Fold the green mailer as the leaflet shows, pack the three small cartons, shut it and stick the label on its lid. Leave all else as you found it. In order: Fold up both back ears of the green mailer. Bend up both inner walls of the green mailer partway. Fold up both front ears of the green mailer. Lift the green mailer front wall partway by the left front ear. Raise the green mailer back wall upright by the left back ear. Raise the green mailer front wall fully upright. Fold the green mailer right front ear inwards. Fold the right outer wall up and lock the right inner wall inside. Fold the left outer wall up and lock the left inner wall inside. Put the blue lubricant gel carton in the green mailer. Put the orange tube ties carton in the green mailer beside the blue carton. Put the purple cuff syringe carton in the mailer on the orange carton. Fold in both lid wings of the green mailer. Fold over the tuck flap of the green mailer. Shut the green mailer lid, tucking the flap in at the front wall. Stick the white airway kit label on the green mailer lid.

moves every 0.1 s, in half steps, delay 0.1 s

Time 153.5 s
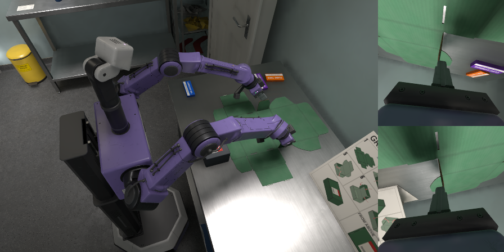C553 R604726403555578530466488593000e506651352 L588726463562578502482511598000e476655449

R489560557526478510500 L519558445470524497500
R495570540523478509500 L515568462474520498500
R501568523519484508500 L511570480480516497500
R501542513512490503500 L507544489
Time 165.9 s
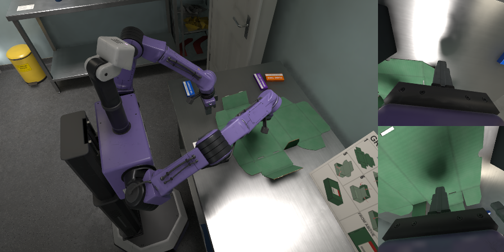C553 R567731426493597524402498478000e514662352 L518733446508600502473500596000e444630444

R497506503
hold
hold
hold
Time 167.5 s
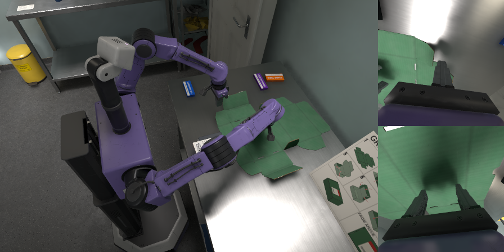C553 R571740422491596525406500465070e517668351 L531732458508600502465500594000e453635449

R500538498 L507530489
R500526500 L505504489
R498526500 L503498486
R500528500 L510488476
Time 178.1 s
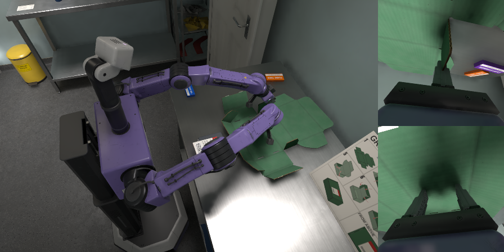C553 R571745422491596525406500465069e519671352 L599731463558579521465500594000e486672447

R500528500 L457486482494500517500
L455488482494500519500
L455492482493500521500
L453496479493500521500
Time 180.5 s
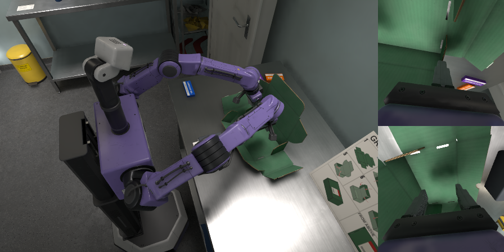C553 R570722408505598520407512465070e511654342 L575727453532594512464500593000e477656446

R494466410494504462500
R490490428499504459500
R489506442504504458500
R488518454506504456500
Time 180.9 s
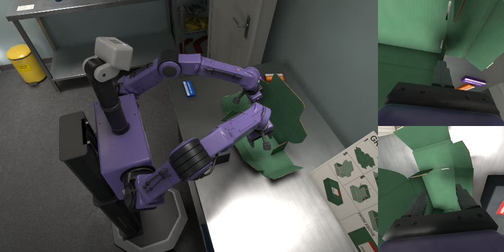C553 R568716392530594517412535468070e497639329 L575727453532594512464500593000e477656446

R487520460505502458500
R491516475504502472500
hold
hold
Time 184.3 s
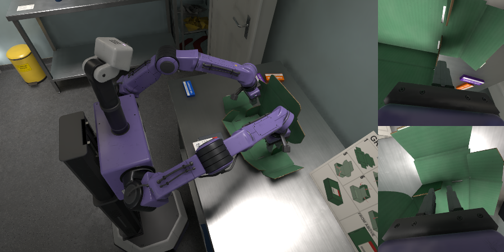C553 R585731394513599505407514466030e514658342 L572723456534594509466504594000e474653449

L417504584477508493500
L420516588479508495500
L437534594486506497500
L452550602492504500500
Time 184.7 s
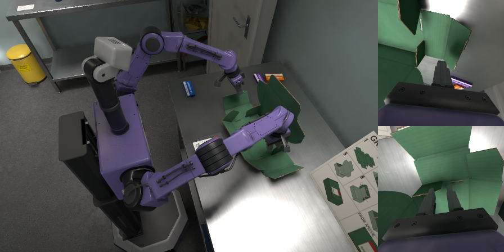C553 R585731394513599504407514466030e514658342 L556722471539592495471518594000e460642466

L463562607
L470562604
L483546574
hold
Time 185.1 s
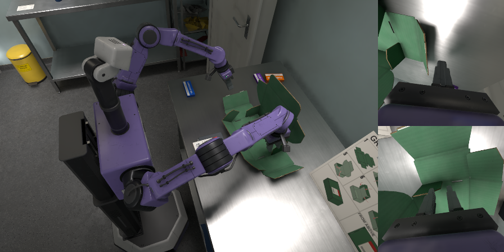C553 R585731394513599504407514466030e514658342 L548732489539592492472520594000e453645480

hold
hold
hold
hold
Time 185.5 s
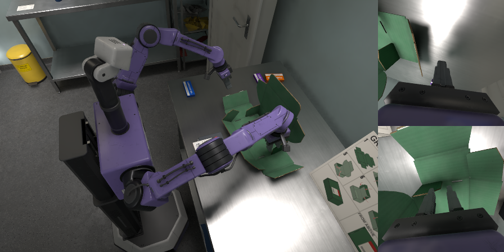C553 R585731395513599505407514466030e514658343 L547733492539592492472520594000e453646482

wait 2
L509506504
L511506505
hold
L508506502
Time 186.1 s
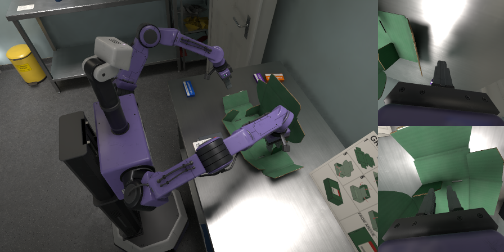C553 R585731395513599505407514466030e514658342 L547733492539592492472520594000e453646482

hold
hold
L505474479516522500530
L502442453533544499500
L502424431545562500500
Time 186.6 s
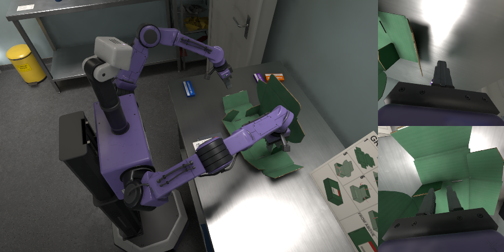C553 R585731395513599505407514466030e514658342 L547732491539592493475518595006e453645481

L501430422549566501500
L505450417549568501500
L510466412549570501500
L513478409549570501500
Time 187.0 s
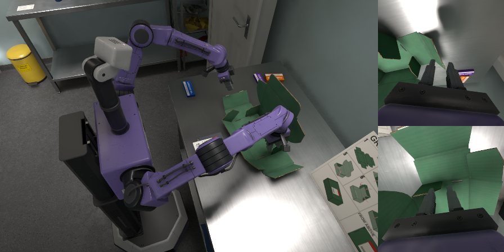C553 R585731395513599505407514465030e514658342 L546718477539592505516487598030e448637470

L513484407547570502500
L511490406547570502500
L509500408547572501500e496490456
L498522411547572501500
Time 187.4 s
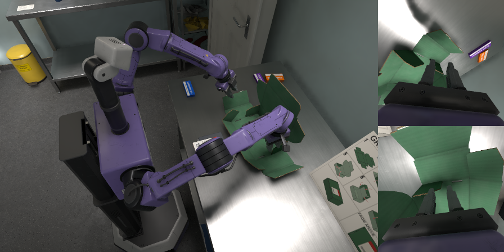C553 R585731395513599505407514465030e514658342 L547714460544589515555460573030e447633459

L489540422543566500500
L491536449529544500500
hold
L507508497502506500500
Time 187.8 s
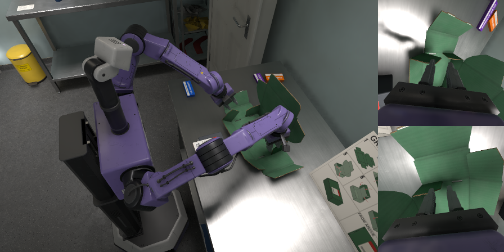C553 R585731395513599505407514465030e514658342 L545718445551584520577445532030e446631450

hold
L507506504500500502500
hold
hold
L514516501
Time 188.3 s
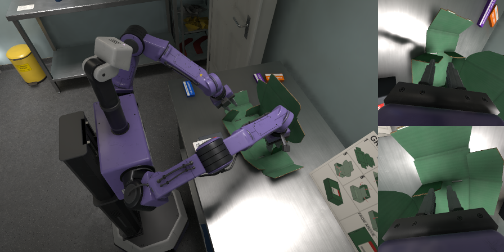C553 R585731395513599505407514465030e514658342 L544718444552583520578445529030e446631450

L518524500
L522528503499500504500
L523522505497500505500
L533516510495500513500
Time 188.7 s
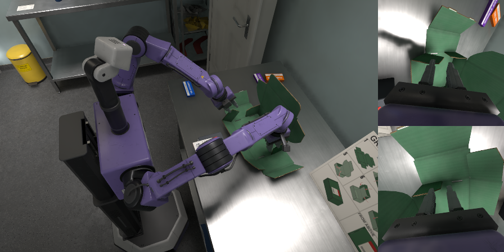C553 R585731395513599505407514465030e514658342 L546721444551584520578445529030e448632449

L542510514491500521500
L547514517490500524500
L549518519490500526500
L549522519490500526500
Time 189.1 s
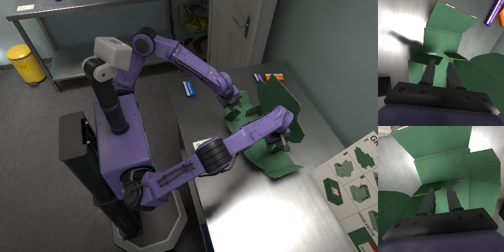C553 R585731395514599505407514465030e514658342 L551722445542589516583455532030e456637457

L547526519489500528500
L547532519489500528500
L545534517490500526500
L544538516490500526500
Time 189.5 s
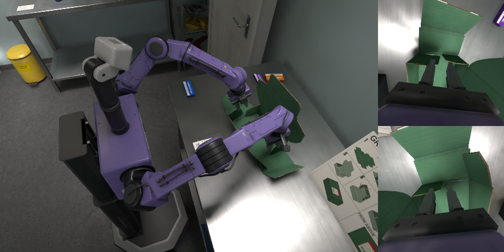C553 R585731395514599505407514465030e514658342 L558724448526596510590472534030e467647462

L538542515490500524500
L528542511494500517500
L519540504496500509500
L513538497
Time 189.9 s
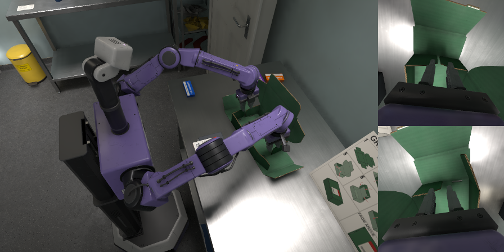C553 R585731395514599505407514465030e514658342 L564729451512599505593487535029e477660462

R502526502 L510540490
R500488500498504508500 L511540488
R497450495500514508500
R491440477502540509500
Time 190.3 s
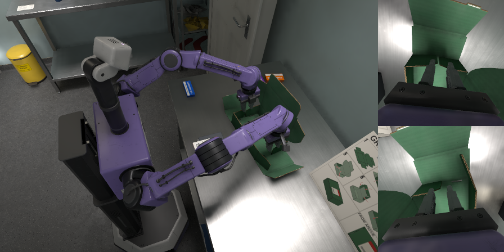C553 R585730395513599504407514466030e514658343 L564730451511599504593488536030e478661461

R484454453506570508500 L510540490
R477484439506588510500 L511540488
R475496437508594510500
R475502441506594510500 L510540490
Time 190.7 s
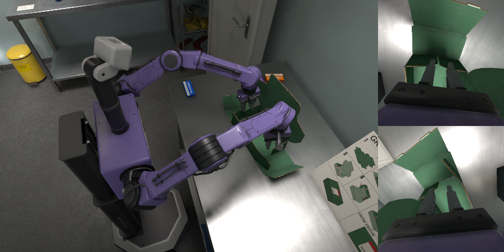C553 R580721388510599503401510502030e509650339 L565730451511599504593488536030e478661461

R473506447506596508500
R469512454505594507500 L509540496
R468520460505594507500
R465526463505594507500e460472503
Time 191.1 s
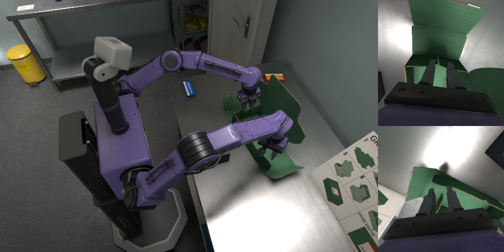C553 R574721378508600503419505559030e501642337 L565730450511599504593488535030e479662461

R466528468505590507500e463476508
R480522479503562505500
R496514491
hold
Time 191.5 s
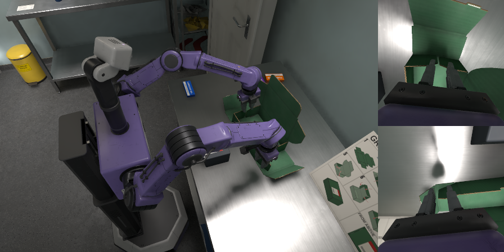C553 R566724371506600502462500592030e494637338 L565730450511599504593488535030e479662461

hold
hold
hold
R512508501
R514508501
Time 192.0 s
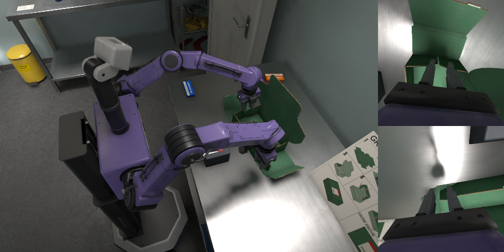C553 R566724371506600502464500593030e494637338 L565730450511599504593488535030e479662461

hold
hold
hold
R523532505500500502470
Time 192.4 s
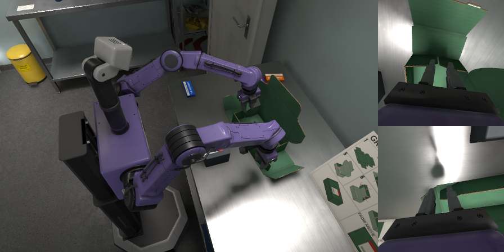C553 R566725371506600502464500593030e494638338 L565730450511599504593488536030e479662461

R539556511
R547560517
R548544525
R543524535
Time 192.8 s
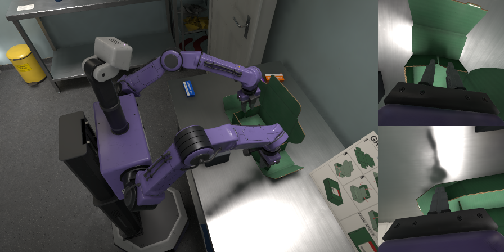C553 R572732373505600502464500593000e500642341 L565730450511599504593488536030e478661461

R540514542
R531508552
R527506560
R536506574
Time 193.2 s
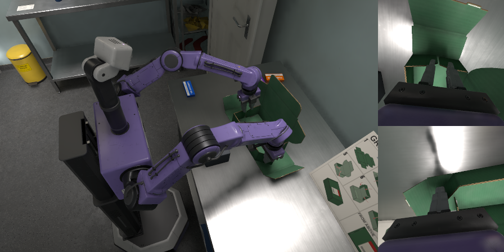C553 R577734381505600502464500593000e505648345 L565730450511599504593488536030e479661461

R543506580
R526508574
R496508563
R470508549 L505540497
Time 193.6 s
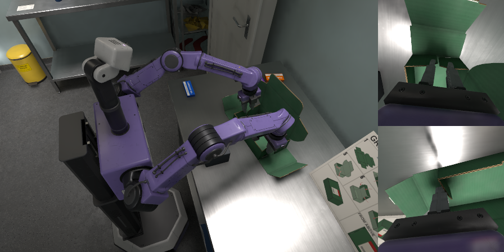C553 R581733393505600502464500593000e509656353 L565730450511599505593488536029e479661461

R462506530
R463504516
R467504511
R473506510
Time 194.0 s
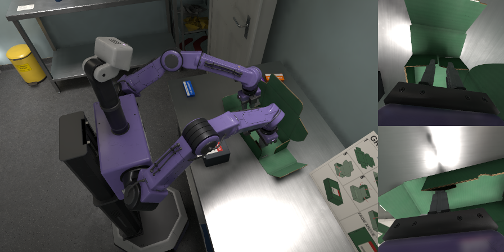C553 R573734398506600502464500593000e505652356 L565730450511599504593488536029e479661461

R479506512
R488508509
R496506507
R501506504
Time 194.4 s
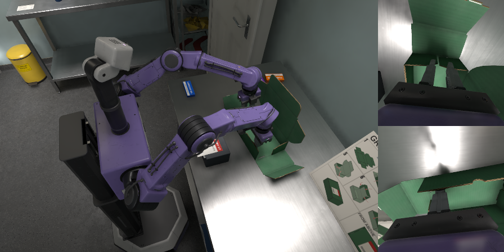C553 R569733399506600502464500593000e501649356 L565730449512599504593488535029e478661461

R505506503
R523506497
R545506492
R566506480
R570506471
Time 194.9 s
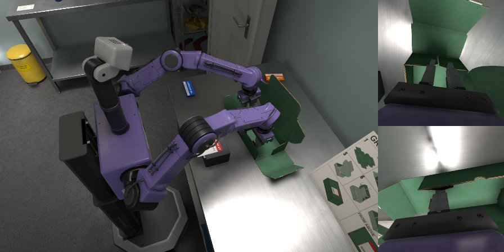C553 R572733399505600502464500593000e503651356 L565730449512599503593488535029e478661461

R547506447
R519502426
R509480416505500495500
R518460420512500491500
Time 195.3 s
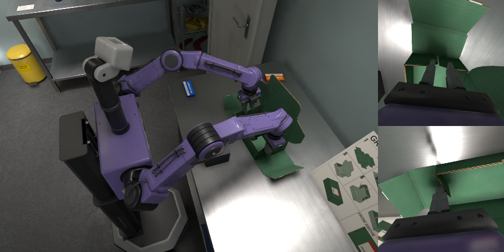C553 R580734390505600502464500593000e508653351 L565730449512599503593488535029e478661461

R543454438524498485500
R564466455531496480500
R580480457534494479500
R584490447532494479500
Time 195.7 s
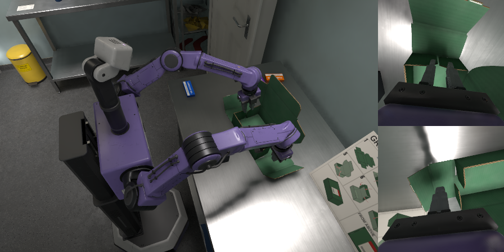C553 R585726377514598515463491592000e505646338 L565730449512599503593488535029e478661461

R576514427524496485500
R564540410512498491500
R556560400
R549562402
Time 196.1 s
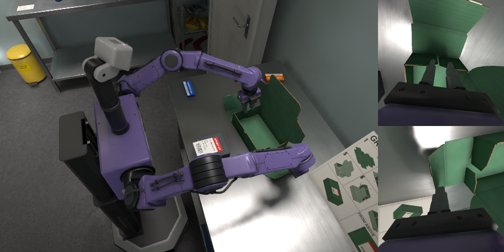C553 R597726364523592531459480589000e510650323 L565730449512599504593488535029e478661461

R534546434500502500500
R519524470
hold
hold
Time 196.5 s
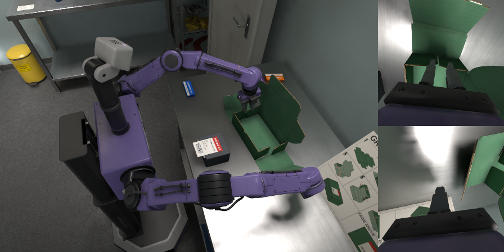C553 R603734350524592532459480589000e514656316 L565730449512599504593488535029e478661461

hold
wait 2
R505506503
R505504505
hold
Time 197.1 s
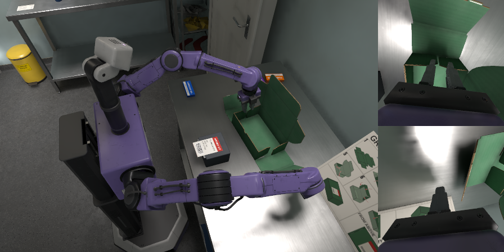C553 R603734350525592531459481589000e513656316 L565730449512599504593488535029e478661461

hold
hold
R481484529489502504500
R455460555476506505500
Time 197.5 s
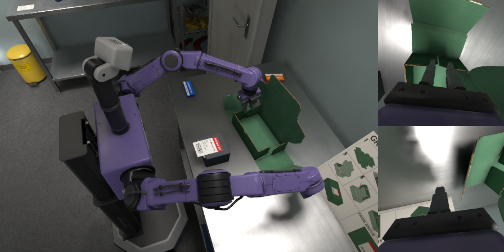C553 R603734351525592531459481589000e513656316 L565730449512599504593488535029e478661461

R436442576468510505500
R434446581468510505500
R442462591475508509500
R449480605483504512500
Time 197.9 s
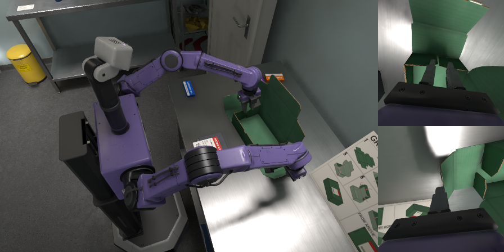C553 R592724362524596515463494593000e504644330 L565730449512599504593488535029e478661461

R457496617489502514500
R460506622493500515500
R464510623494500515500
R465518615496500516500
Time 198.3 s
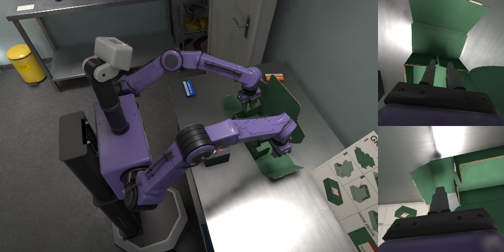C553 R582721382517598506466500594000e501644345 L565730449512599504593488535029e478661461

R478554585497500512500
R491586547
R504576511
R510542490
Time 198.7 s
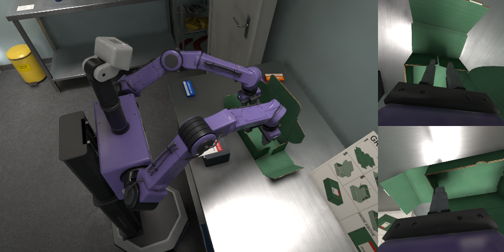C553 R576728398510599504466500594000e503650355 L565730449512599503593488535029e478661461

R515514481
R515502481
R514466491
R516430491502500498500
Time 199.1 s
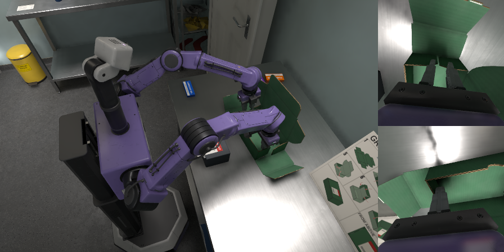C553 R577733395510599504466500594000e504650354 L565730449512599503593488536029e478661461

R534432469512498492500
R555462439524496487500
R571490416530494484500
R576500409533494483500
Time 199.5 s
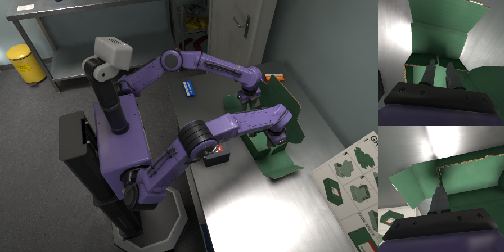C553 R581722390515598511464495593000e503646347 L565730449512599503593488536029e478661461

R570512407526496485500
R565524406521496488500
R557540404
R551554403
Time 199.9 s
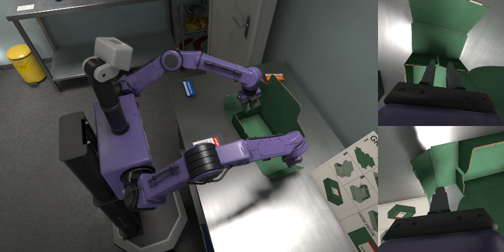C553 R593722372523593529460482590000e507646328 L565730449512599504593488536029e478661461

R547562404
R541562411
R530544441
hold
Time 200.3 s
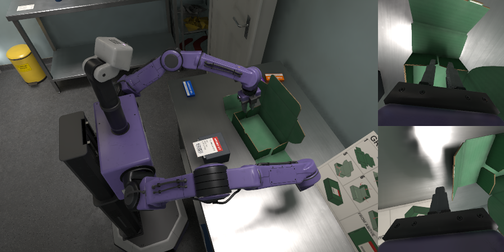C553 R601732354524592531459480589000e512653318 L565730449512599504593488536029e478661461

R509508498
hold
hold
R502534517493504496540
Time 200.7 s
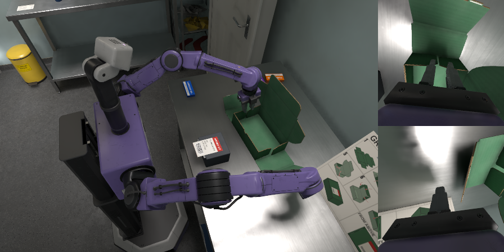C553 R602734350524592531459481589000e513655316 L565730449512599504593488536029e478661461

R496560534483506494540
R484562562479508493534
R477540581479508493500
R479522575
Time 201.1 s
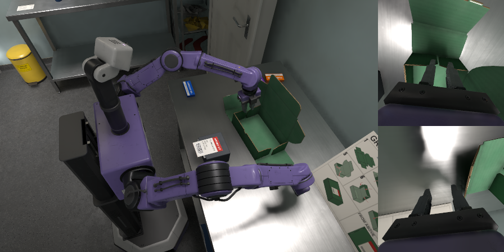C553 R600741355528593523462489592049e513654324 L565730449512599504593488536029e478661461

R484516560
R494506536
R499500520503498503500
R503488515505498503500
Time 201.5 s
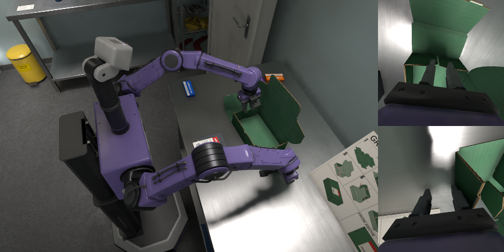C553 R596743366531594517464495593049e511651334 L565730449512599504593488536029e478661461

R502478517509496504500
R501468523513494507500
R499464531519492508500
R495462540523490509500
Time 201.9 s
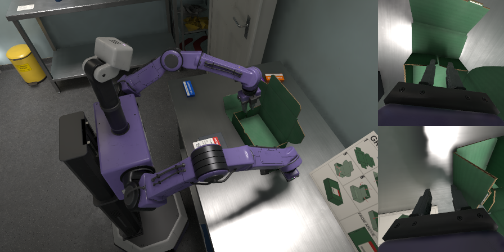C553 R596739367529593522462490592048e510650332 L566730449512599504593487535029e478661461

R494464546523492509500
R495478538517494508500
hold
hold
